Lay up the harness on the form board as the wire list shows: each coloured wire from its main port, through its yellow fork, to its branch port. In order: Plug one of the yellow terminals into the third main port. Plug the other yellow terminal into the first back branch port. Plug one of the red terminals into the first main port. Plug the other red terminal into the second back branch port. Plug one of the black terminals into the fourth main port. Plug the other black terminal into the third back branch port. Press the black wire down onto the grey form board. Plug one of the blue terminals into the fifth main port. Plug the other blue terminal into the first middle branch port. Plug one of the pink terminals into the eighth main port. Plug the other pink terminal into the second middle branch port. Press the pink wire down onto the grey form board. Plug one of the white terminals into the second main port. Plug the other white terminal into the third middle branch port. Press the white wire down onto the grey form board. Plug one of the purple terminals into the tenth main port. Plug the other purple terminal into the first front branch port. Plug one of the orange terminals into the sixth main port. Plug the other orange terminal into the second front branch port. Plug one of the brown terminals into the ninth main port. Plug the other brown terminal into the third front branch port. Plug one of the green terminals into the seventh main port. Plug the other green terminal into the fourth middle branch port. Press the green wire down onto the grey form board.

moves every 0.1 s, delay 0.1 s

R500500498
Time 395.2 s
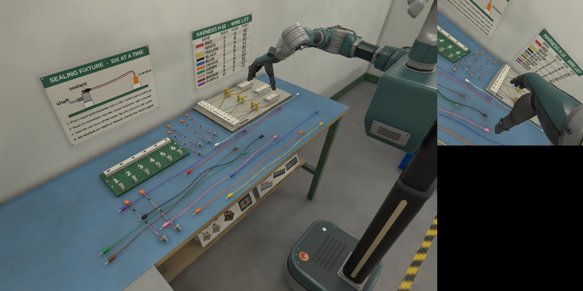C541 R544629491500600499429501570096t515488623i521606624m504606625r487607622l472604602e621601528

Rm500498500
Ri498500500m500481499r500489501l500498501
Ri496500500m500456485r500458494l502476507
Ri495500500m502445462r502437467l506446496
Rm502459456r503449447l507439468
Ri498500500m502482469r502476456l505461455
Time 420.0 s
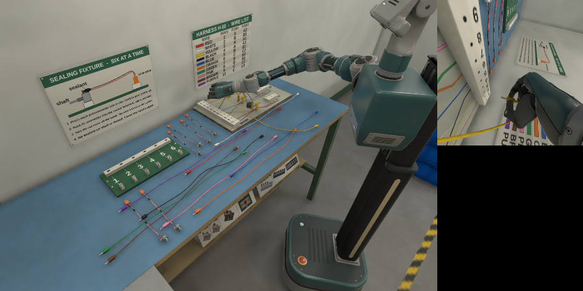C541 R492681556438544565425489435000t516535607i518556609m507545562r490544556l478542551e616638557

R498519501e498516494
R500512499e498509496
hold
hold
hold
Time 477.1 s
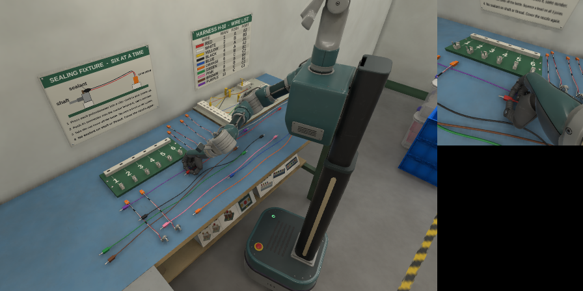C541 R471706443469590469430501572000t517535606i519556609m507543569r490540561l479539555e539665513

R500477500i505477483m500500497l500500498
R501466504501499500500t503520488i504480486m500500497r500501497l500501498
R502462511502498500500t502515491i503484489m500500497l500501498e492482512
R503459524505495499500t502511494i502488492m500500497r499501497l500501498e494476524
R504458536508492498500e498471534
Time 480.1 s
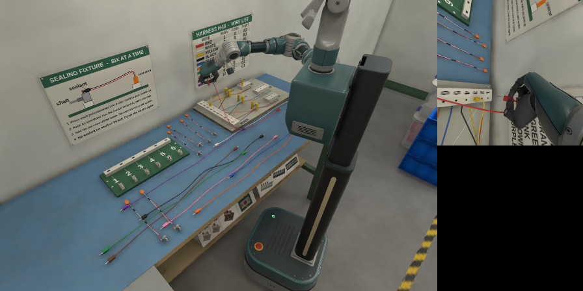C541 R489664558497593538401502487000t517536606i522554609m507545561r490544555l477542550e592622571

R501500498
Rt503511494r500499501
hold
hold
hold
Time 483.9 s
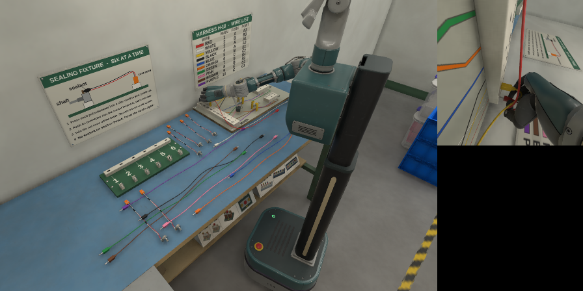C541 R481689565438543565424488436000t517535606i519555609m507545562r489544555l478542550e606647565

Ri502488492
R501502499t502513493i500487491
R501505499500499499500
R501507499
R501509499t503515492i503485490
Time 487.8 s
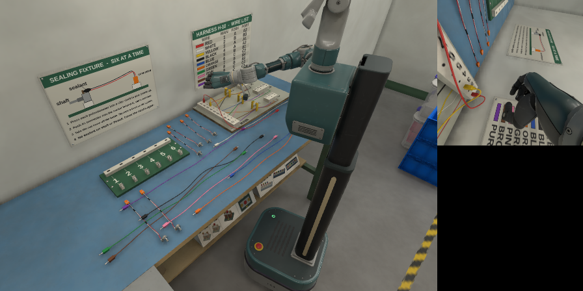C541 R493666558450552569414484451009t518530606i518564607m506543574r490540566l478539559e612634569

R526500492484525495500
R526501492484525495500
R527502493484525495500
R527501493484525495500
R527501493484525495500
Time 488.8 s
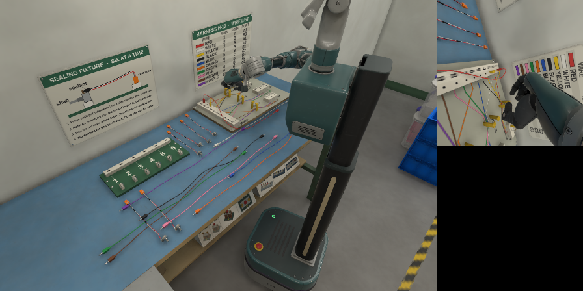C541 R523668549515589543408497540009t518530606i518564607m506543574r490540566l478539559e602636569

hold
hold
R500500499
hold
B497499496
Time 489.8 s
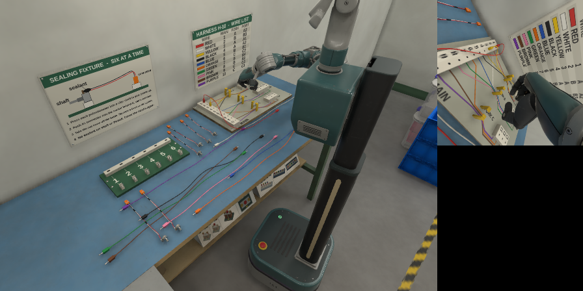C541 R550669553525591532420501559009t518530606i518564607m506543574r490540566l478539559e628636563

B464494434
B469495443
B478497458
B488499478
hold
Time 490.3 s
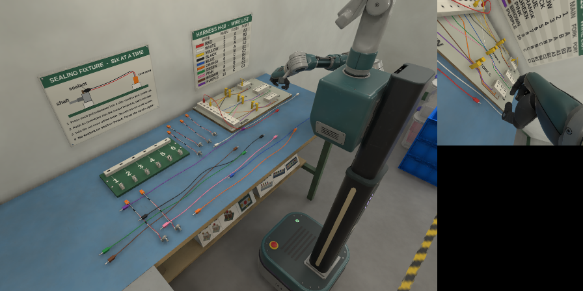C541 R583668553530591528431501573009t518530606i518564607m506543574r490540566l478539559e661636550

hold
hold
hold
hold
hold
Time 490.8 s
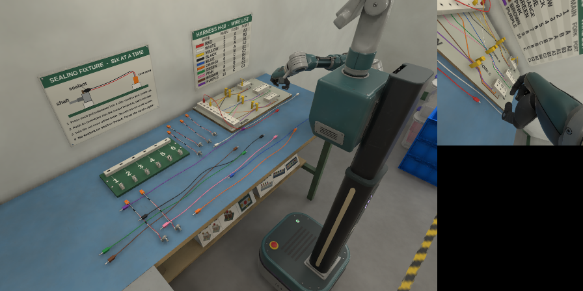C541 R582669554530591528431501572009t518530606i518564607m506543574r490540566l478539559e661636550

hold
hold
R500512499
R500525498
R500541498
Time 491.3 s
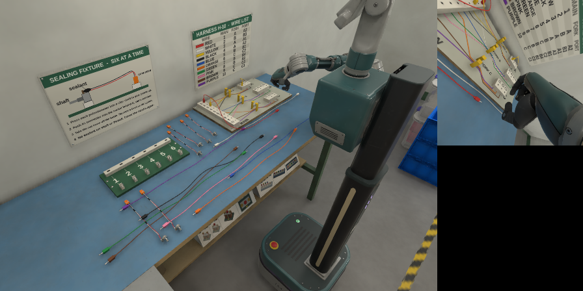C541 R582673554531591528431501573009t518530606i518564607m506543574r490540566l478539559e662638549

R499547498500499499500
R500545498
R500535498
R500519498
hold
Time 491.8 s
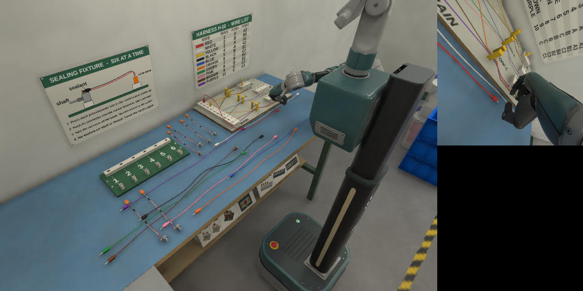C541 R582692553531591528431502572009t518530606i518564607m506543574r490540566l478539559e663645546

R500500499
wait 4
R499499499
hold
hold
R500500499
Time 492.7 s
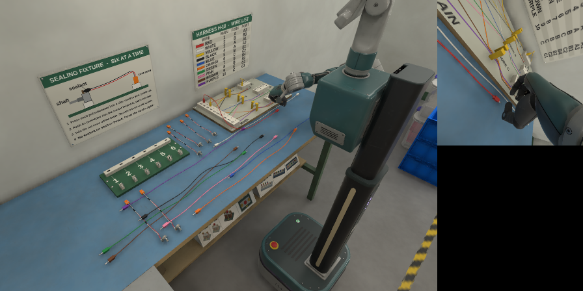C541 R582692553531591528430502572009t518530606i518564607m506543574r490540566l478539559e663645546

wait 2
R500505499505500495500
R499511498510500490500
R498515497513500487500e474515501
R498515497513500487500e474514500
R499516498513500488500e477513499
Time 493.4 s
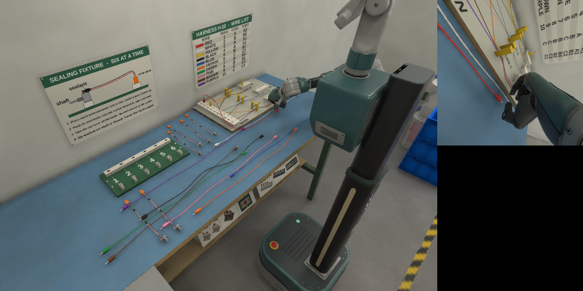C541 R582697554543582539431502572009t518530606i518564607m506543574r490540566l478539559e654651546

R500517498511499489500
R500516498507499493500
R500513498503500497500
R501511498i500501501
R501511498
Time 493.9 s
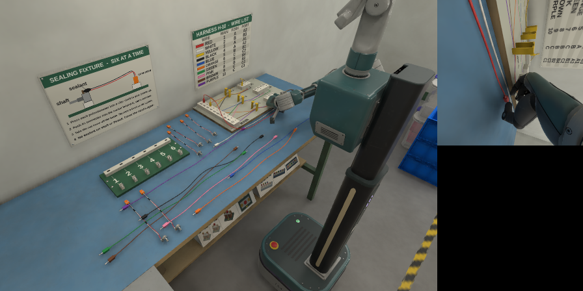C541 R582701554551570550431499572009t518530606i518563607m506543574r490540566l478539559e649655545

hold
Ri500501502
hold
R501505499
R500494499
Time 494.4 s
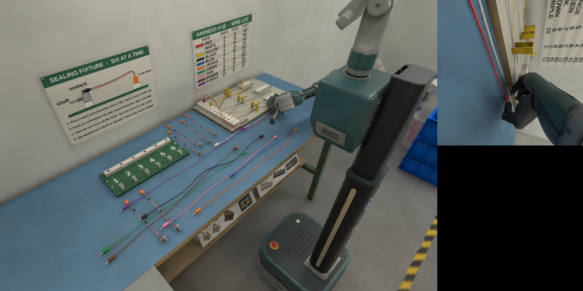C541 R582701554550570550431498572009t518530606i518564608m506543574r490540566l478539559e649655545

R500486500495499499500
R499479501491500504500
R500480500488500509500i500499499
R500485499487500510500
R501489499487500510500
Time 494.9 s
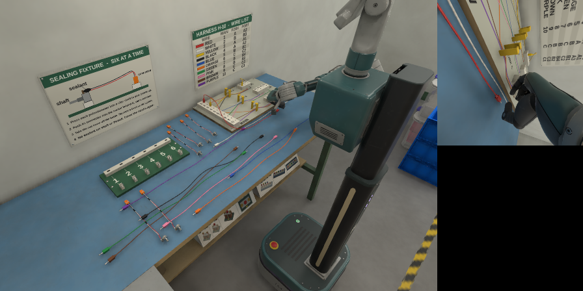C541 R582695554543581539430503571009t518530606i518564608m506543574r490540566l478539559e655650547

R500490499486500511500
R500492499489500509500
hold
hold
hold
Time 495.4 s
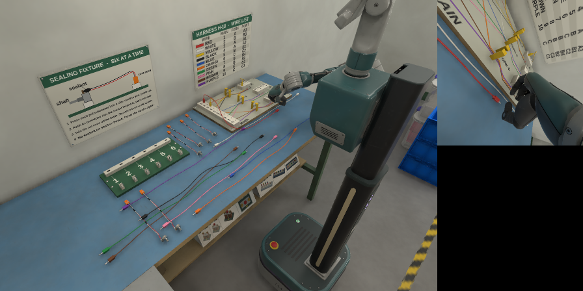C541 R582692553534590526430505571009t518530606i518564608m506543574r490540566l478539559e662646546

R499501499499490501500t500501500i500498500
R499502500498479501500t500504499i501496499m500500498r500500498l501500499e525481498
R500502501497473501500t500501500i500499500m501500500r501500500l501500500
R499502501497473501500t500505498i501496498m500500499r500500499l501501499
R498503501496473501500t500500501i500499501m500500501r500500501l500500501
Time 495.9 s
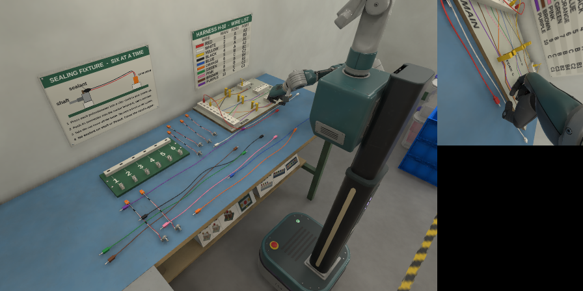C541 R581693554523592532411507545005t518533606i518561607m507543573r490540565l479539559e671638545

R498503501496472501500t500501499i500497499
R499502501496472501500t500506498i501493497m500500498r500501498l500500499
R499502501497472501500t500502500i500498500m500500501r500500501l501500500
R499502501497473501500t500502500i500498500m500501500r500500499
R499503501497473501500t499498502i499501502m500500502r500500501l500500501
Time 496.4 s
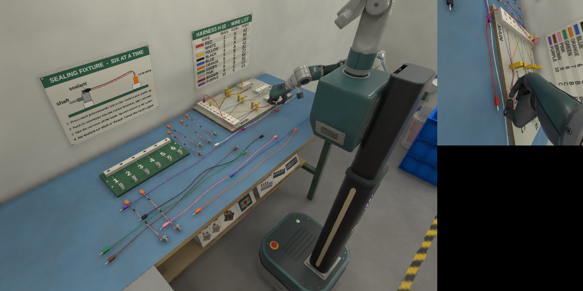C541 R579695555507594532400508498000t518536605i519557607m506543573r490540566l479539559e679631543

R499503501497473501500t500499500i500499500
R498503501497473501500t500505498i501495498m500500498r500500498l500501498
R498502502497473501500t500500501i500500501m500500501r500500501l501500500
R498503501496473501500t500504499i500497499m500500499r500500499l500500499
R498506500496473501500t500499502i500500502m500500502r500500501l500500501
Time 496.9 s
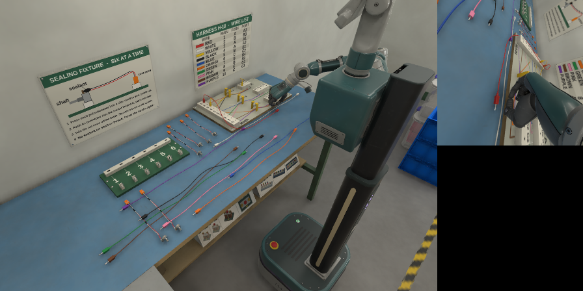C541 R578697556491596525412504453000t518538605i519555607m506543574r490540565l479539559e679629544

R498509500497475501500t500503501i501496501l500500501
R499515499498483501500t500503501i500497501r500500501
R500518498499492500500t500504501
R501515498t500504498i500495497m500500499
R501508498t502512492i503487491m500500497r500500498l500500498
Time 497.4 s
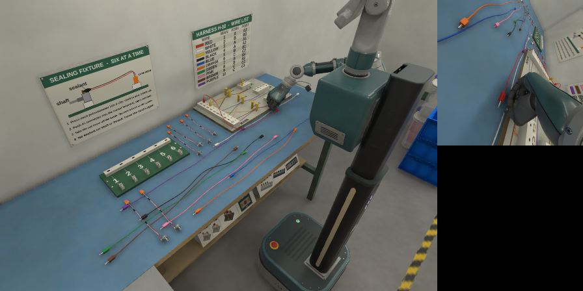C541 R577704556484597518426501432000t518541607i519552608m507543574r490540566l479539560e675634545

R503503495t503520485i505480485r500500497
R507501490t504522483i505480483m500500497r500500497l501500497
R510499488m500500497r500500497l501501497
R510497488t504522483m500500497r500500497
R505489493m500500497r500500497l500500498
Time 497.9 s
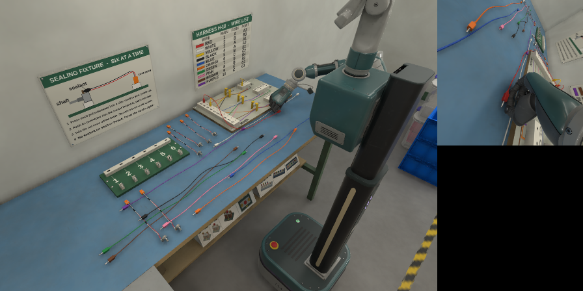C541 R581704552485597519426501432000t518541606i519551607m507543569r490540562l479540556e678632544

R500480498500502500500i505480484l500500498
R499479501502511500500t503517488i504485489m499500500r499500500l501500500
R500485499503520500500t501507495i501495496m500499503r500500503l500500502
R501491496503525500500t500497500i499505500m500500505r500500504
R501494496503527500500t500498500i499504500m500500505r500499503
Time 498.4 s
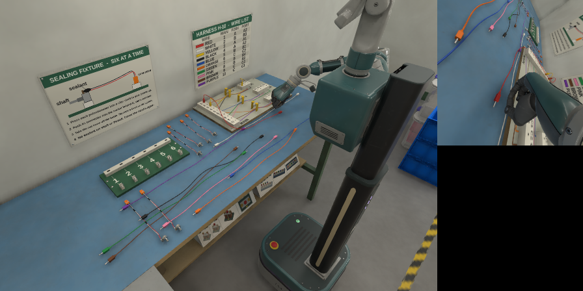C541 R581697552490596525413504451000t517541606i519552607m507543571r490540563l479540556e682628542

R502496496503527500500t500495501i499506501m500501503r500500502l500500502
R502496496503527501500t500497500m500501502r500500502
R501496496503528501500t500496500i499504500l500500502
R501496496503528500500i500502500e497503502
R501497496503528500500t500497500i500503500l500500501
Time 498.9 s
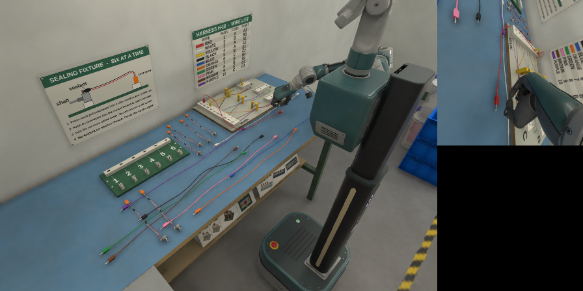C541 R583695551504595532400505497001t517536606i518558608m507544574r490540565l478540559e684628541

R501496497504528500500
R501496497504528500500t500497500i499503500
R501496497503528500500
R501496497503528500500t500498500i499502500
R502497496503528500500t500497500i500502500
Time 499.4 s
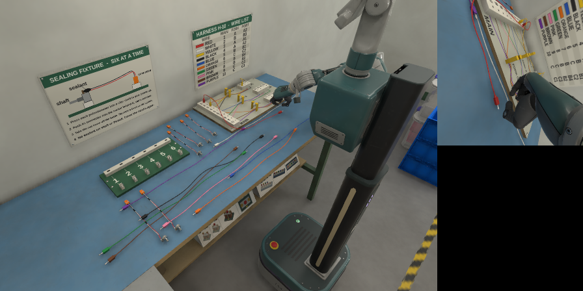C541 R584693551520593532411504545006t517532606i518562608m507544574r490540566l478540559e676636544

R502497496504528499500i500502500
R502497496503526499500
R501498497502517499500
hold
hold
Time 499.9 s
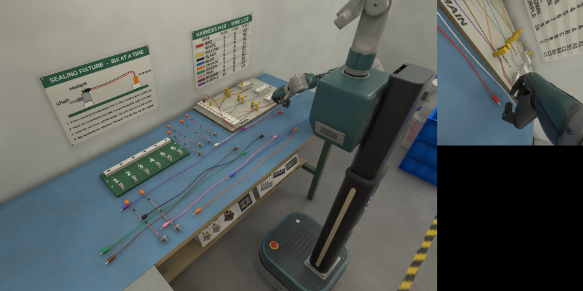C541 R585692549530591528431501572009t517530606i518564608m507544574r490540566l478540559e665644545

hold
hold
R499506499505503494500
R499512499509506489500
R497515498511507486500
R498514497511507486500e465516501
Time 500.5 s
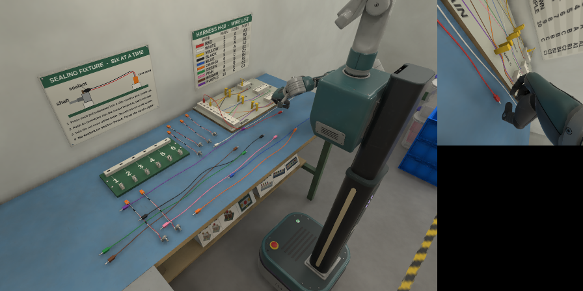C541 R586695550541585532435502576009t517530606i518564608m507544574r490540566l478540559e657651546

R499512496509506489500e469505504
R499510497507504492500e473493508
R495510494505502494500e467475516
R497510496504502494500e456454521
R501509501504503495500e462455517
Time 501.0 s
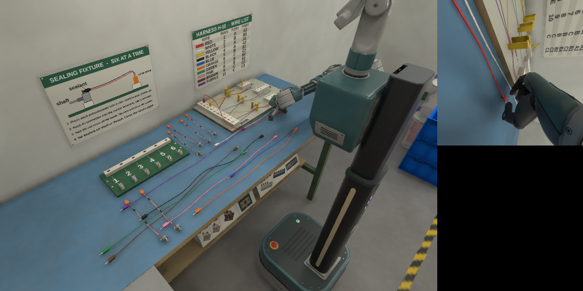C541 R585701548556573539441502581009t517530606i518564608m507544574r490540566l478540559e638643552

R504510503503503497500e478474508
R503510499e492493502
hold
R501502498
hold
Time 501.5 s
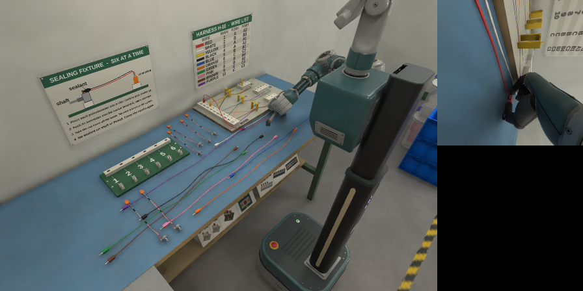C541 R586704549560570540444501583009t517530606i518564607m507544574r490540566l478540559e632637554

hold
Rt500503501i500497501
Rt500505500i500495500
hold
Ri501495500
Ri501495500
Rt500501500
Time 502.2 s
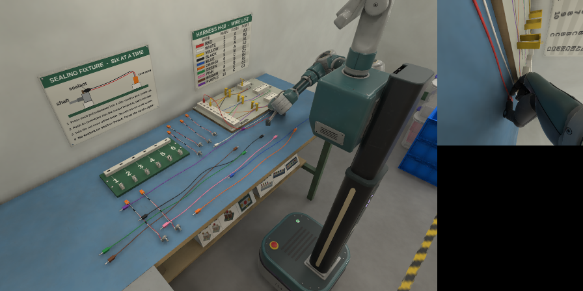C541 R585703550560570540444501583003t517535606i518562608m507544574r490540566l478540559e632636554

Rt501501501i501495500
Rt500502501i500494500
Rt500502500
Rt500502500i501494500
Rt501501498i501495497
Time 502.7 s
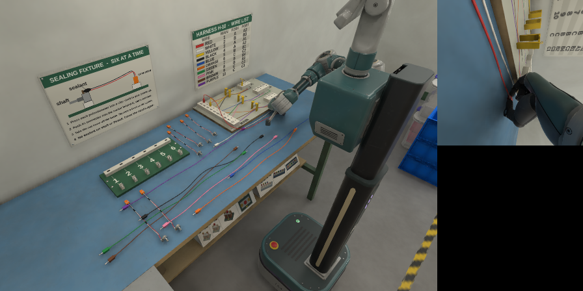C541 R585703550559570540444501583000t517536607i518559609m507544574r490540566l478540559e632636554

Rt502510493i503487492m500499497r500501498l501500499
R502503497t503518487i505480486r500500497l501500497
R501502497t502520487i504479486m500500497
Rm500500497r500500497
Rt503520487m500500497r500500497l500500498
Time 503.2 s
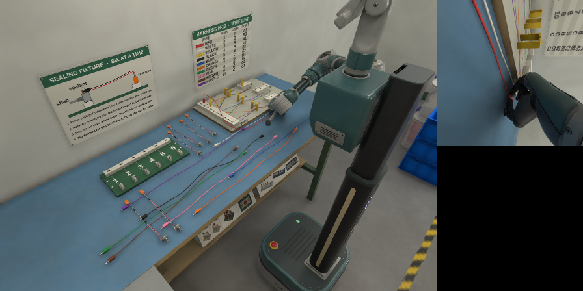C541 R586703550560570540444501583000t518538606i519558608m507544571r490540562l479540556e632636554

Rt503520486m500500497l500501498
Rm500500497r500500497l500501498
R501500498
R500490498m500500497r500501497l500501498
R500478498500500499500
R499465499500501501500t502518487i504480486m500500497l500501498e502476506
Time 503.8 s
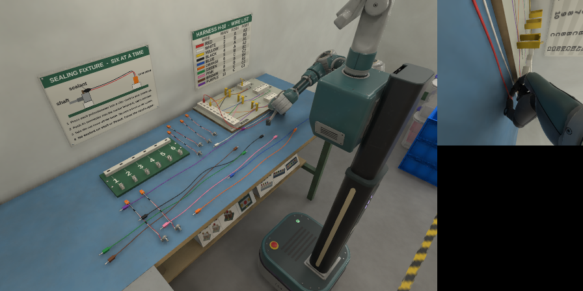C541 R586701550560570540443502582000t518537606i519558608m507544566r490541558l478541553e633635554

R499458499499502503500t502514490i503484489m500501497r500501498l500501498e500464507
R498446500497505507500t501510494i502488493e506454507
R498438500496507511500t501512493i502486492r499501499e515453505
R499432500495509513500t502514491i503485490m500501500r499502499
R499432499495509514500t502516489i503483488
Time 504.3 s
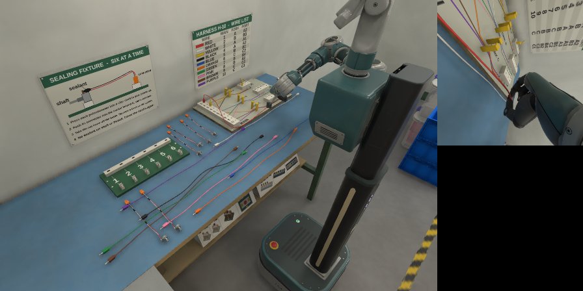C541 R585676550553578533450498586000t518537606i520557608m507545562r490542556l478542551e638615557

R499432499495509514500t502518488i502481487r500501500e521438494
R497431499495509514500t503521486i504480485e520422488
R494428498495510515500e523421482
R491428497494511517500e524438479
R487434497493511518500t504517489i504483488e518460482
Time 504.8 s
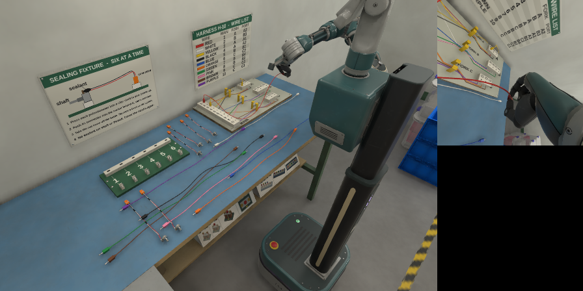C541 R582643549535592518465495593000t517537606i518557608m507545562r490543556l478542551e648584551

R481436497493512519500t503513492i503486491m500500499r500501499l500500499e511474487
R475439495493512520500t502509495i502490494e502482491
R471441494493512521500e495483492
R469443494492513522500e492484493
R469446496492514523500t502510494i502489493m500500501r500500501l501500501e491486494
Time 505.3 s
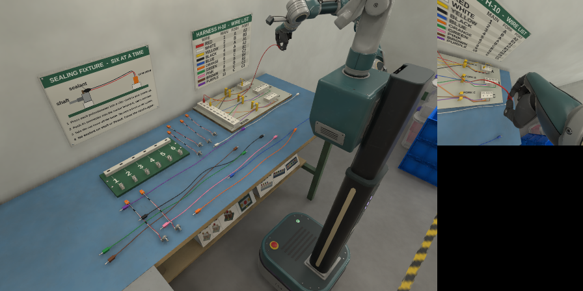C541 R569612547503600502487498599000t517537606i518557608m507545562r490544555l478542550e649572545

R474452505492514523500t502513493i503487492e496492496
R482460516492514523500t502515491i503485490e504500499
R497474534492513522500t503517489i504483488e519513504
R510487549493512521500t503519487i504481486e531524507
R521501558495510517500t503521486i504480485
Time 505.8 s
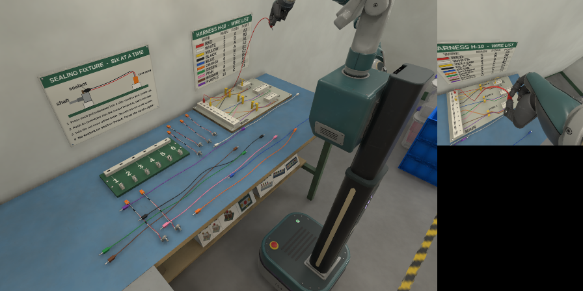C541 R559593556464593493509511599000t518537606i519557608m507545563r490544556l478542551e653574545

R524509559496508513500t503519487i504482486
R522516558498506510500t503521486i504480484
R519520557498504507500
R517525557499503505500
R514527557500502503500
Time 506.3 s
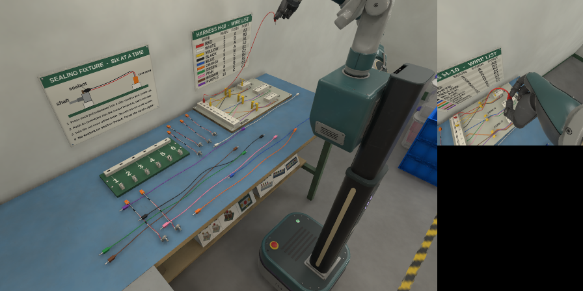C541 R570599586446584492517521596000t518537606i519557608m507545563r490544556l478542551e665589548

R512531556
R509531554
R508528546
R505521535e495505503
R503511518
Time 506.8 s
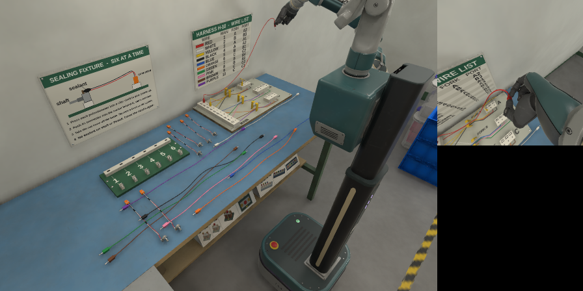C541 R576614613444583492518521596000t518537606i519557608m507545563r490544556l478542551e664595550

R500503505
Rt503519487i504481486
Rt502515491i503485489m500500499r499500499l500500499
R500499498t502511494i502489492m500500498
Rt502509495i502490494m500500499
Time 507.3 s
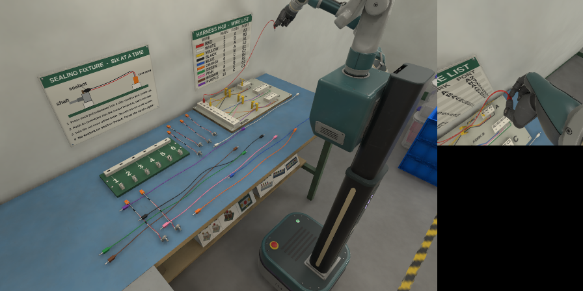C541 R576616616444583493518521596000t518537606i519557608m507545562r490544555l478542550e664595550

hold
Rt501509495m500500501l500500501
hold
hold
hold
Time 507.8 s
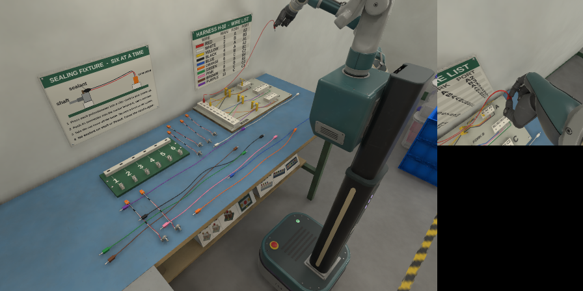C541 R576616616444583493518521596000t518536606i519557608m507545562r489543555l477542550e664595550

hold
hold
hold
hold
R497506502
R494513507
